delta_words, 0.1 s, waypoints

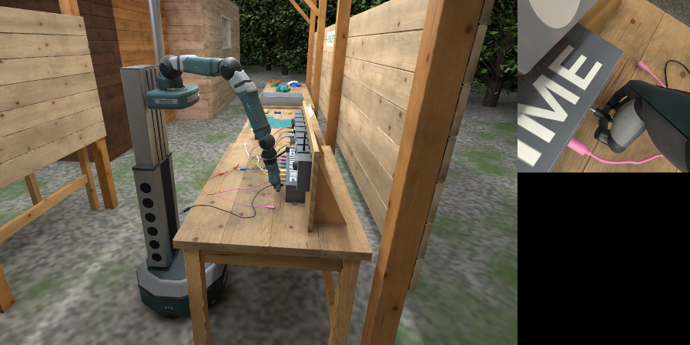R 106 638 1319, 30 81 51, -8 55 -83, 0, tips 15 36 105, 18 58 107, 6 45 62. Base. Camera 1509, 0 39 92, 100 -1 0

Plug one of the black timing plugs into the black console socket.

R right 16 up 1 near 3 tipaway 0t506523485i505478484m500500500 B500500500
